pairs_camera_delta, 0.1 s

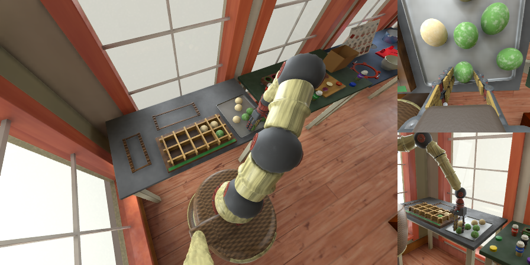R 387 -47 1054, 0 50 87, 90 -37 22, 51. Base. Camera 1727, 0 -50 -87

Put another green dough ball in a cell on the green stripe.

position x=+0 y=-3 z=-6 grip=-1
